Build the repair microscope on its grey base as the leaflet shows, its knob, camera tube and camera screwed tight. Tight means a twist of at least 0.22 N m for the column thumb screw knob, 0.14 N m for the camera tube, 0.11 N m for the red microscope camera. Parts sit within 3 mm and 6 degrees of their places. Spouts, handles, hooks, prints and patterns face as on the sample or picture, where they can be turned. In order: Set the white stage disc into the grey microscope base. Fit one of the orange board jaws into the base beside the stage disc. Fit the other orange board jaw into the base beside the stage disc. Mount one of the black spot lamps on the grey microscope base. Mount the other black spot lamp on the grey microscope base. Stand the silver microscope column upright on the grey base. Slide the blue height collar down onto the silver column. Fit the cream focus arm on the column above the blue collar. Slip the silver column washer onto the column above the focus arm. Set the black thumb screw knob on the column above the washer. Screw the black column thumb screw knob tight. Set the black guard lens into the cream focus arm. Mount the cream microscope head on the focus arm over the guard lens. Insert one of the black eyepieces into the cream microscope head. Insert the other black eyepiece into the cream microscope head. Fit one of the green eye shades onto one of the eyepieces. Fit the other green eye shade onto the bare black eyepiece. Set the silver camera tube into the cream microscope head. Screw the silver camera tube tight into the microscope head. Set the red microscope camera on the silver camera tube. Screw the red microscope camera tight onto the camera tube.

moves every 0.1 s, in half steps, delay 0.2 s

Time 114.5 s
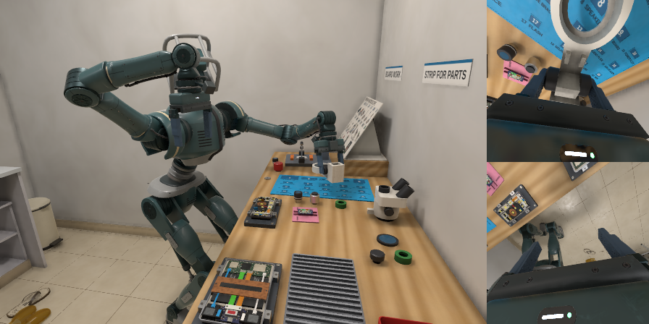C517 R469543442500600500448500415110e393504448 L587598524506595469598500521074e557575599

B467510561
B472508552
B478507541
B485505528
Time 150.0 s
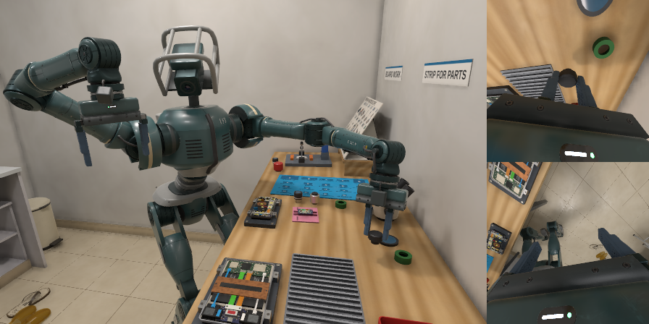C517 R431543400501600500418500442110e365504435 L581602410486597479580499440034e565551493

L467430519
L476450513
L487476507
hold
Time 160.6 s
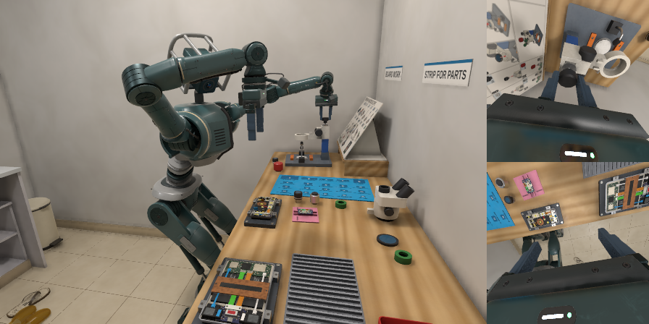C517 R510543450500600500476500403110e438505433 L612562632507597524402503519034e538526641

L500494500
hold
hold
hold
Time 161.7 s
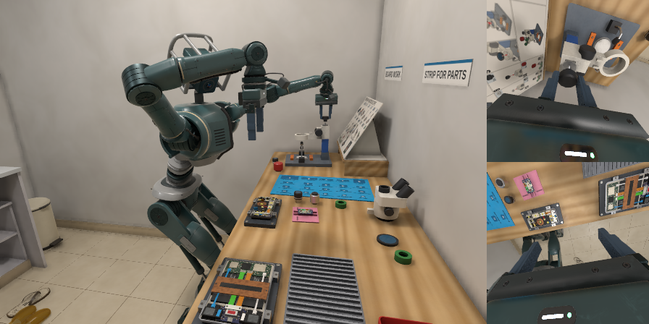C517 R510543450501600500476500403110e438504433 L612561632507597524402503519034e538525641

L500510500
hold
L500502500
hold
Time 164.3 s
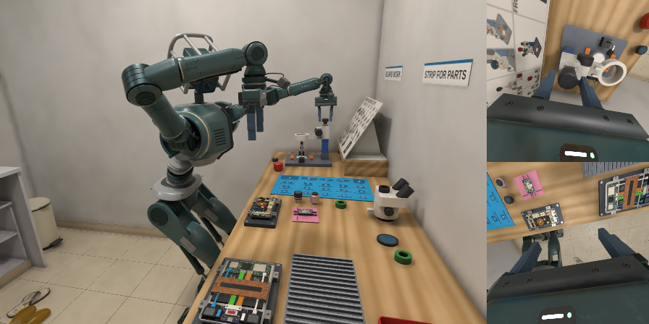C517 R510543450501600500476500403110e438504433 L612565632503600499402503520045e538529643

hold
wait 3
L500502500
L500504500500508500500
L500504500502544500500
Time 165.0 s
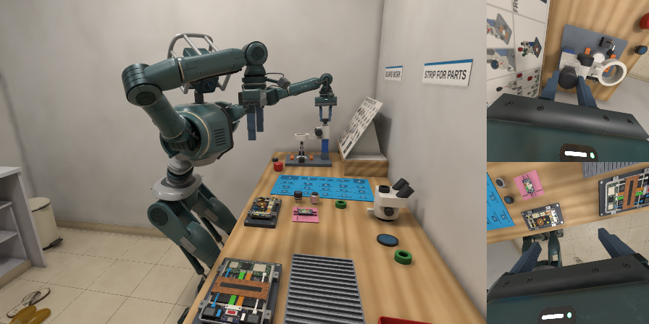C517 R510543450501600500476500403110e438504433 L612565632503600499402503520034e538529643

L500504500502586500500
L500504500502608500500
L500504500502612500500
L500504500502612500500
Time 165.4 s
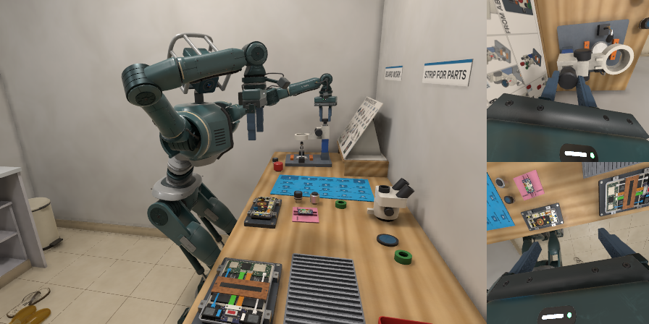C517 R510543450501600500476500403110e438504433 L612565632502600499418502557034e538529643

L500504500502612500500
L500504500502612500500
L500504500502612500500
L500504500502614500500e495500505
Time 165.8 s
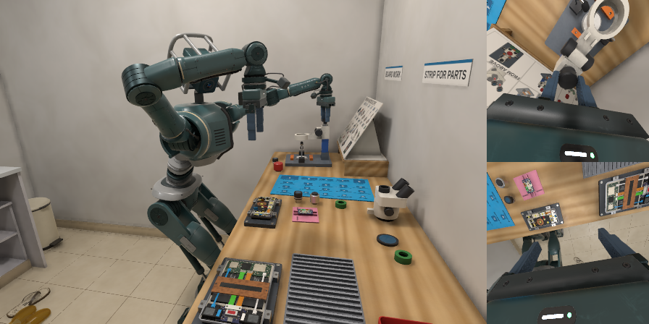C517 R510543450501600500476500403110e438504433 L612565632502600500483501599034e539530643

L500504500502614498500
L500504500502612500500
L500504500502612500500
L500504500502612500500
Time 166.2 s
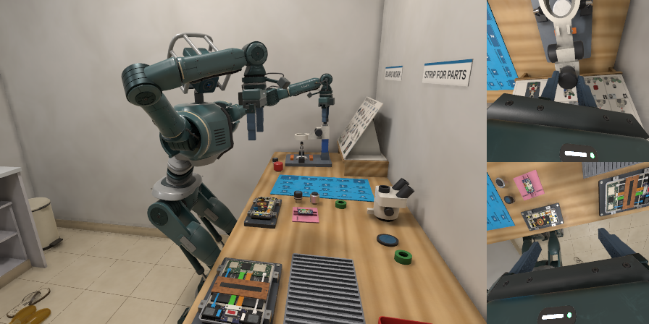C517 R510543450501600500476500403110e438504433 L612565632503600500560499580034e538530643

L500504500502614500500
L500504500502614500500
L500504500502612500500
L500504500502612500500
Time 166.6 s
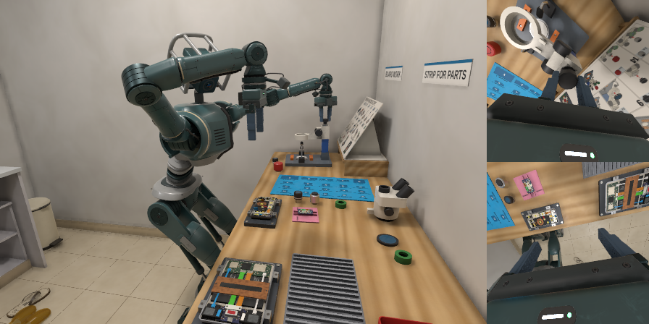C517 R510543450501600500476500403110e438504433 L612565632503600500599497512034e539531643

L500504500502612500500
L500504500502612500500
L500504500502614500500e496496503
L500504500502614500500
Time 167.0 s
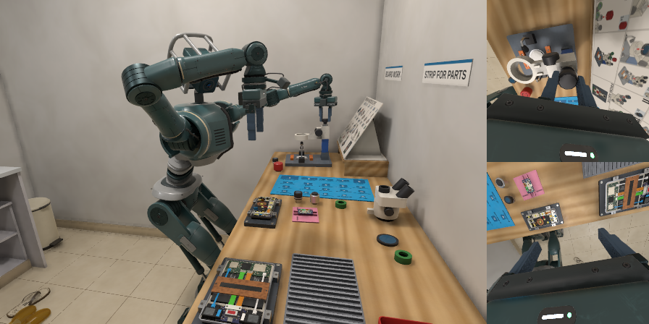C517 R510543450501600500476500403110e438504433 L612565632503600500578498437034e539531643

L502504500502606500500
L502504500500568500500
hold
L500504500
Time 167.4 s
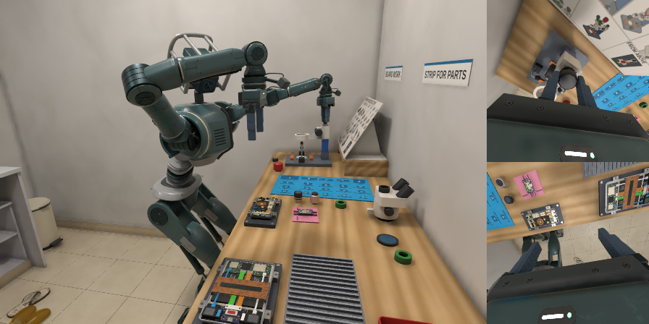C517 R510543450501600500476500403110e438504433 L612565632503600500513499401034e539531643

hold
hold
L500504500500502500510
L500504500500502500509
hold
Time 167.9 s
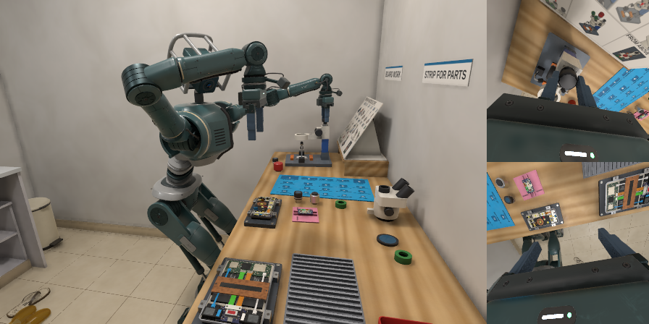C517 R510543450501600500476500403110e438504433 L612565632503600500509499400034e539531643

hold
L500500498500492498500
L502500500498454500500
L500498500498414500500
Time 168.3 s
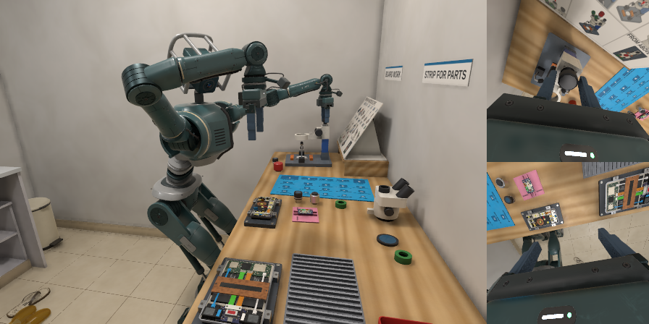C517 R510543450501600500476500403110e438504433 L612565632503600500508499400043e539531643

L500500500498394500500
L500500500498390500500
L500500500498388500500
L500498498498388500500
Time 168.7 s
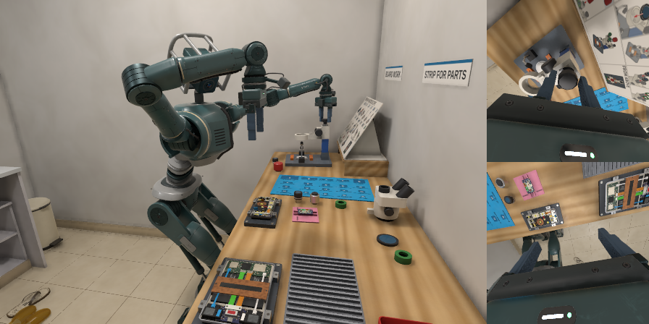C517 R510543450501600500476500403110e438504433 L612565632503600499564498423043e539531643

L500498500498388498500
L500498502498388498500
L500500502498390500500
L500500500498390500500e500492498
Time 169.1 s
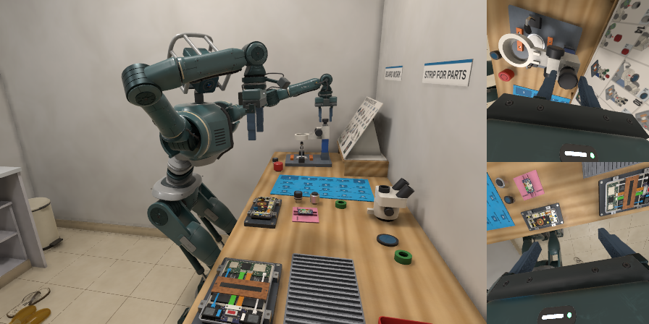C517 R510543450501600500476500403110e438504433 L612565632503600499600497493043e539531643

L500500498498388500500
L500498500498388500500
L500500500498388500500
L500502500498388500500
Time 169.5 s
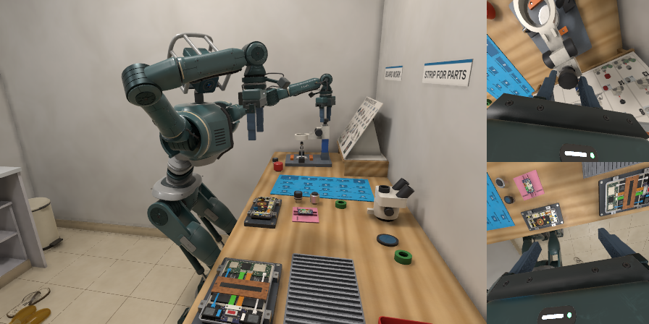C517 R510543450501600500476500403110e438504433 L612565632503600500574498567043e538530643

L500500500498390498500
L500500500498390498500
L500500500498388500500
L500500500496388501500
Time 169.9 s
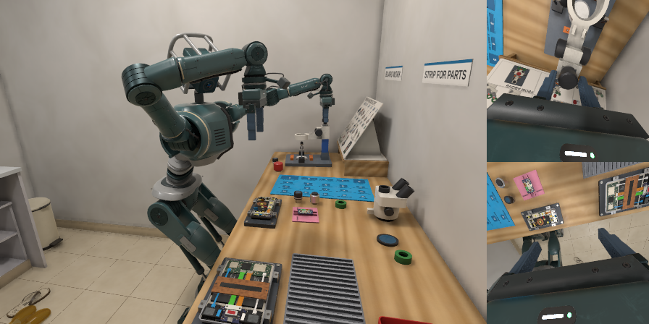C517 R510543450501600500476500403110e438504433 L612565632503600500503500600043e538530643

L500500500498388500500
L500500500498388500500
L500500500498388500500e498492498
L500500500498390500500
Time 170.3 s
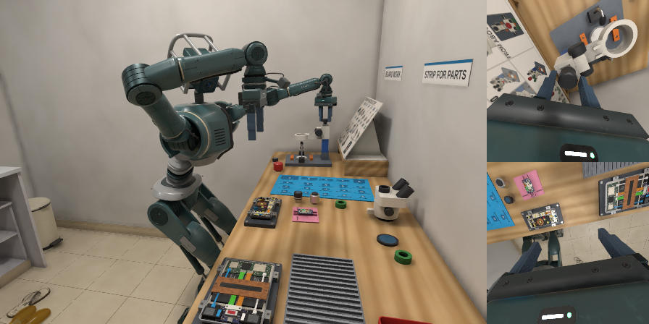C517 R510543450501600500476500403110e438504433 L612565632503600500429502571043e538530643

L500500500498390500500
L500500500498388500500
L500500500498388500500
L500500500498388500500
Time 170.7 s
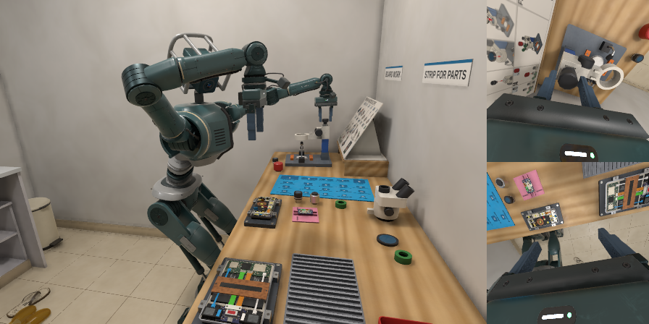C517 R510543450501600500476500403110e438504433 L612565632503600500400503498043e538529643

L500500500498388500500
L500500500498396500500
L500500500498434500500
hold
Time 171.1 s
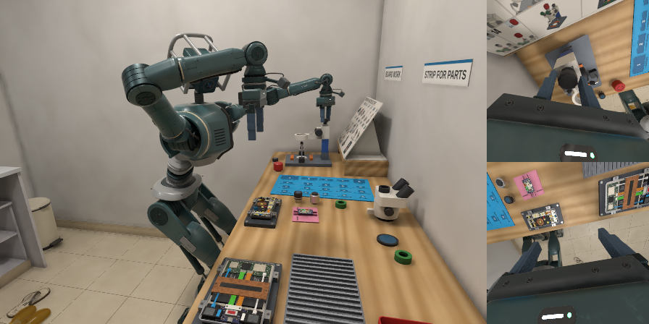C517 R510543450501600500476500403110e438504433 L612565632502600500432501427043e538529642

L500500500500496500500
L500500500500500500460
L500500500500500500460
L500500500500500500463
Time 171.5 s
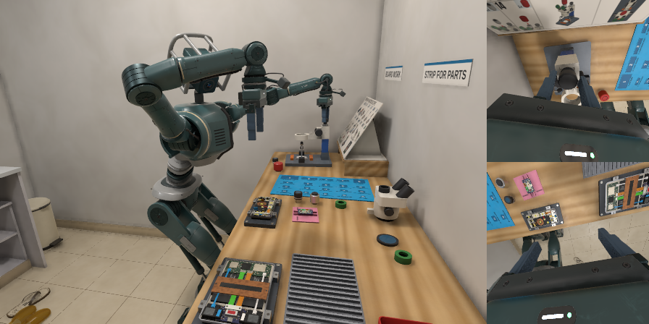C517 R510543450501600500476500403110e438504433 L612565632502600499448501414042e538529642

hold
L500500500500508500500
L500500500500546500500
L500502500502586500500
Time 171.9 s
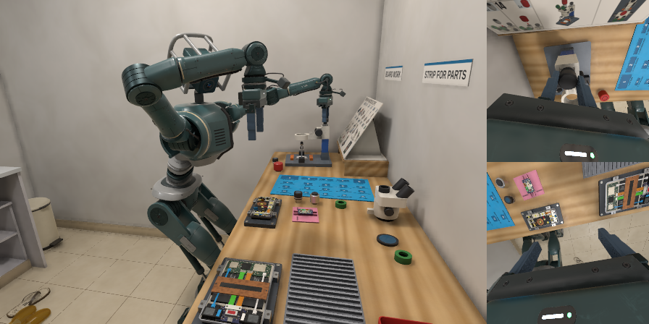C517 R510543450501600500476500403110e438504433 L612565632502600499448501415034e538529642

L500502500502606500500
L500502500502610500500
L500502500502612500500
L500502500502612500500e496496503
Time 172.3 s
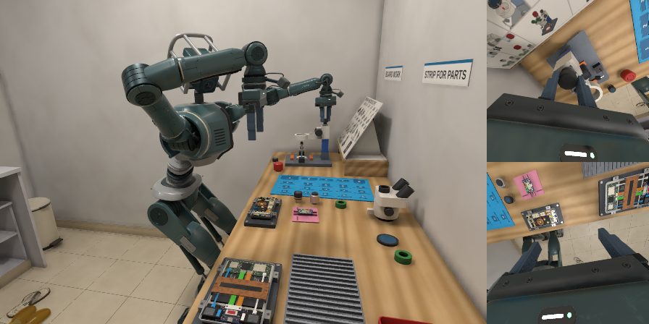C517 R510543450501600500476500403110e438504433 L612565632502600499409502460034e539529642

L500502502502612500500
L500502502502612500500
L500502500502612500500
L500502500502612500500
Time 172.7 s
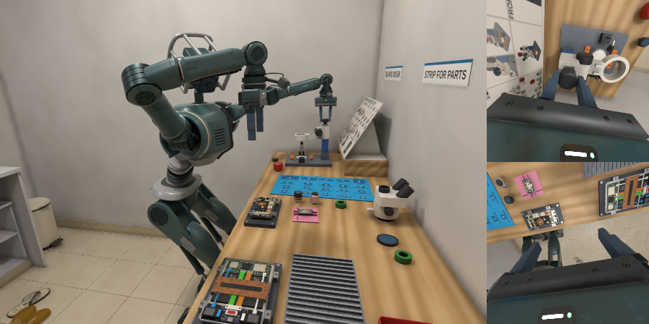C517 R510543450501600500476500403110e438504433 L612565632502600500408502539034e538529643

L500502500502612500500
L502502500502612500500
L502502500502612500500
L502502500502612500500
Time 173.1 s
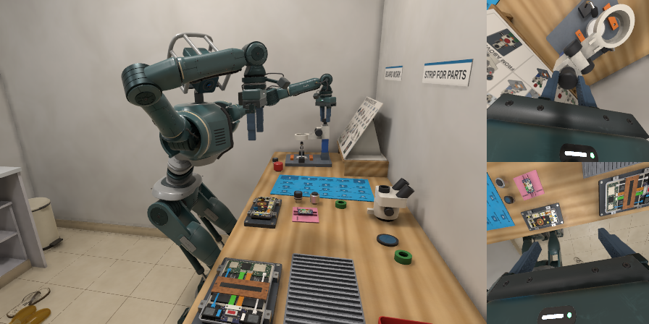C517 R510543450501600500476500403110e438504433 L611565632502600500464501593034e538530643

L500502500502612500500
L500502500500612500500
L500504500500612500500
L502504500502612500500
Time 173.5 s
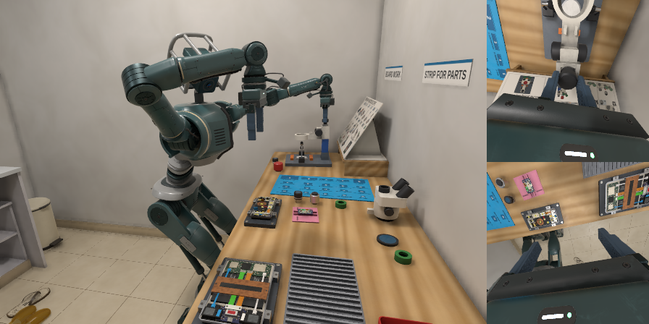C517 R510543450501600500476500403110e438504433 L612565632503600500543499590034e539530643

L502504498502612500500
L502504498502612500500
L500504498502612500500
L500504500500612500500e496496503
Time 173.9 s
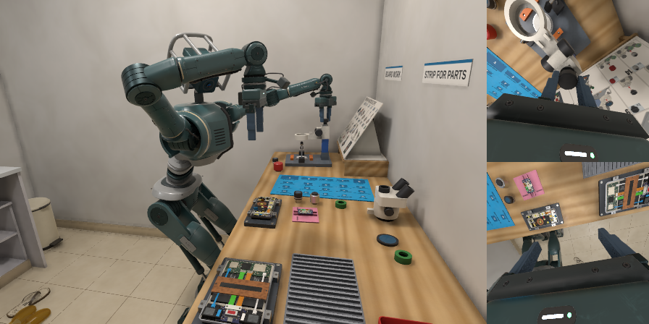C517 R510543450501600500476500403110e438504433 L612565632503600500595497531034e539531643

L500504500500612500500
L500504500502612500500
L500504498502612500500
L500504498502612500500
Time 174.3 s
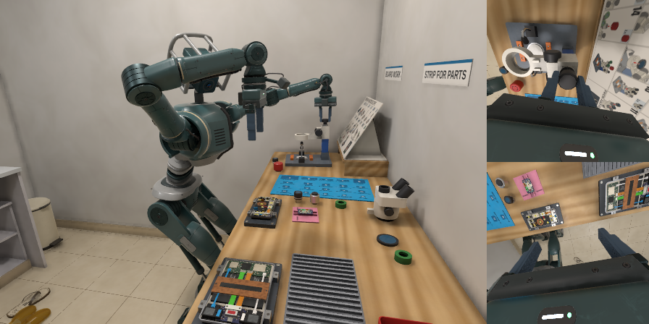C517 R510543450501600500476500403110e438504433 L612565632503600500588497453034e538530643

L500504500502612500500
L500504500502604500500
L500504500502568500500
hold
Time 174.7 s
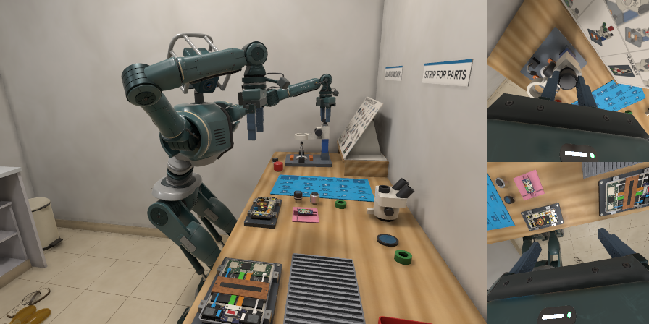C517 R510543450501600500476500403110e438504433 L612565632503600499527499404034e539531643

L500504500500504500500
hold
L500504500500500500510
L500504500500500500509
hold
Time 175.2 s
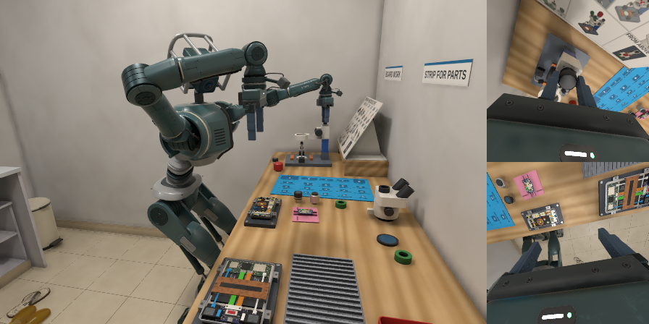C517 R510543450501600500476500403110e438504433 L612565632503600499507499400034e539531643

hold
L500498500500492500500
L500498500498454500500
L500498500498414500500
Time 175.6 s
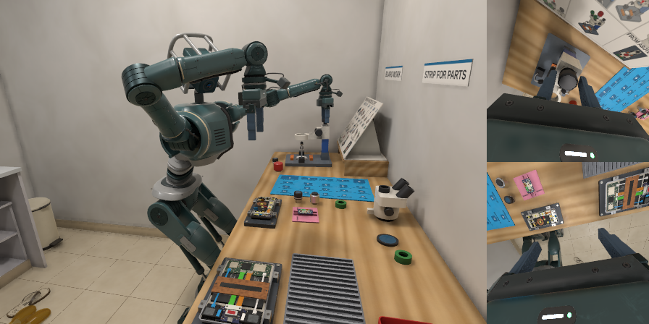C517 R510543450501600500476500403110e438504433 L612566632503600499507499400043e539531643

L500500500498392500500
L500500500498390500500
L500500500498388500500
L500500500498388500500
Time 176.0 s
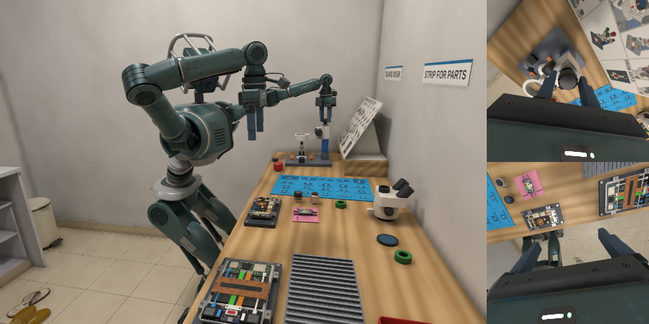C517 R510543450501600500476500403110e438504433 L612565632503600499555498417043e539531643

L500500500498388500500e500492498
L500498500498390500500
L500498500498390498500
L500500500498388498500
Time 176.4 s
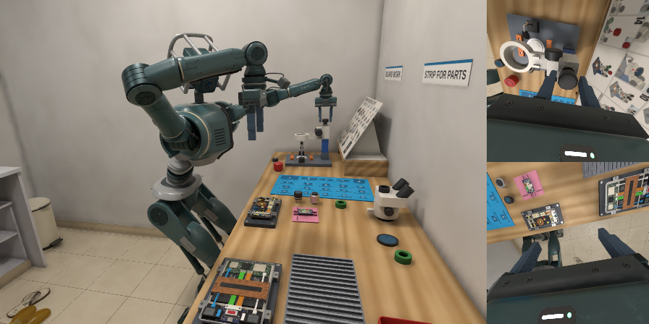C517 R510543450501600500476500403110e438504433 L612566632502600500598498482043e539531643

L500500500498388500500
L500500500498388500500
L500500500498388500500
L500500500498388500500
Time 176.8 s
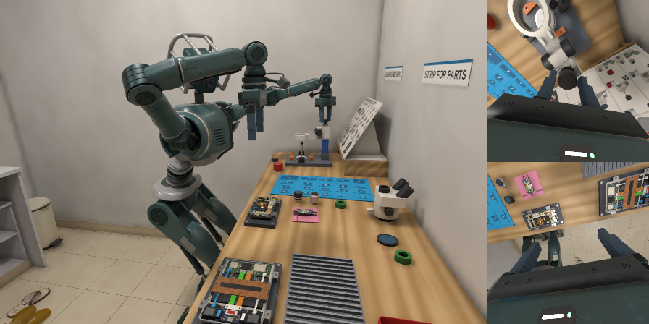C517 R510543450501600500476500403110e438504433 L612565632503600500581498559043e538530643

L500500500498390500500
L500500500498390500500
L500500500498388498500
L500500500498388498500e496492503
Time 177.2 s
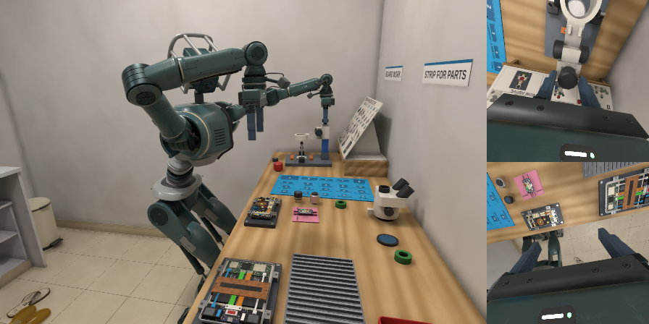C517 R510543450501600500476500403110e438504433 L612565632502600500514500599043e539530643

L500500500498388500500
L500500500498388500500
L500500500498390500500
L500500500498390500500
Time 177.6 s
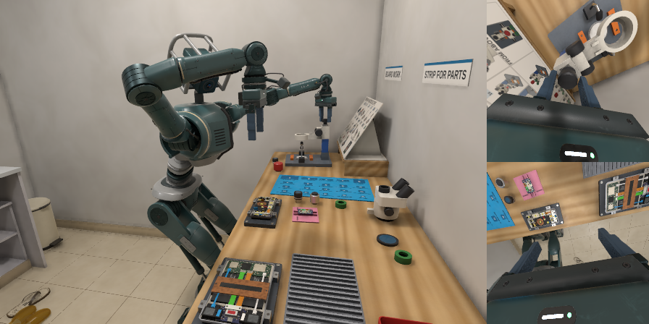C517 R510543450501600500476500403110e438505433 L612565632503600500438502578043e538529643

L500500500496388501500
L500500498498388500500
L500500500498388500500
L500500500498390500500
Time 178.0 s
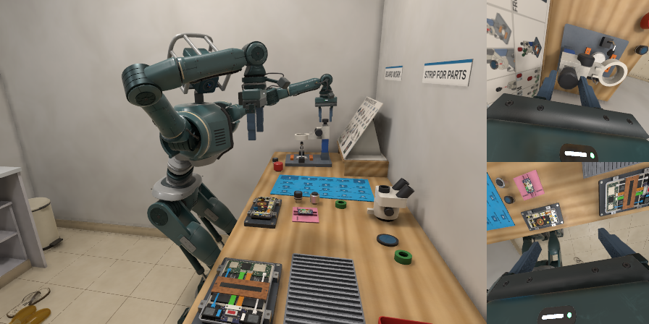C517 R510543450501600500476500403110e438505433 L612565632503600500400503509043e538529643

L500500500498388500500
L500500500498396500500
L500500500498434500500
L500500500500474500500
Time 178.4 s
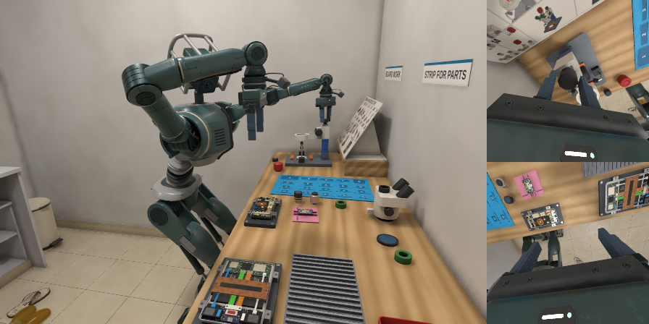C517 R510543450501600500476500403110e438505433 L612565632502600500425502434043e538529643

hold
L500500500500500500460
L500500500500502500460
L500500500500500500461
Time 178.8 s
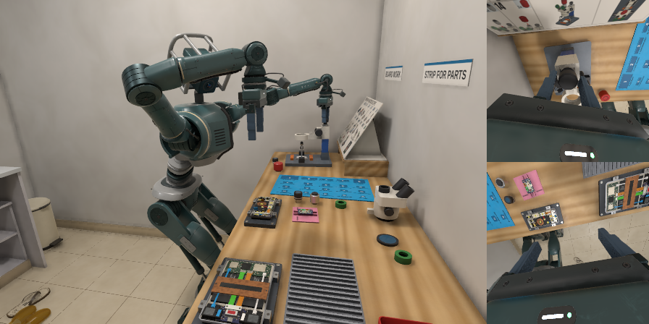C517 R510543450501600500476500403110e438505433 L612565632502600500447501415043e538529642

hold
L500500500500508500500
L498500500500546500500
L498502500502586500500
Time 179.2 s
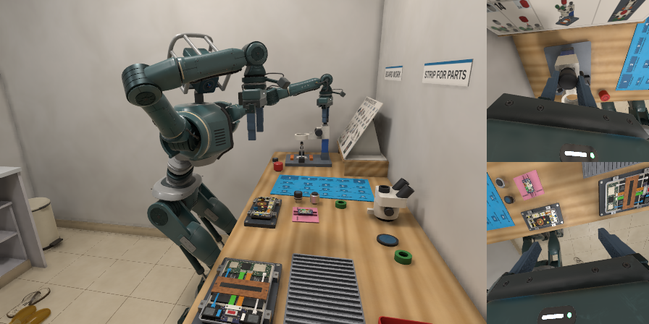C517 R510543450501600500476500403110e438505433 L612565632502600500447501415034e538529642

L500502500502606500500e496498503
L500502500502610500500
L500502500502612500500
L500502500502612500500
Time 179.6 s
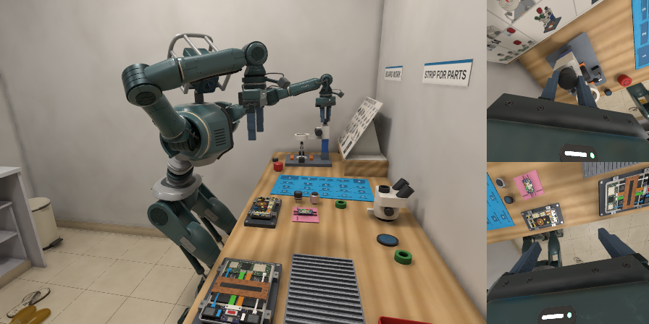C517 R510543450501600500476500403110e438504433 L612565632503600500412502452034e538529643

L500502502502612500500
L500502502502612500500
L500502502502612500500
L500502500502610500500
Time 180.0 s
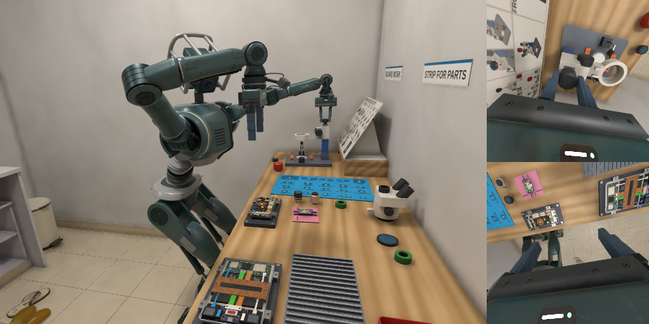C517 R510543450501600500476500403110e438504433 L612565632503600500405502530034e538530643

L502502500502610500500
L502502500502612500500
L502502500502612500500
L500502500502612500500
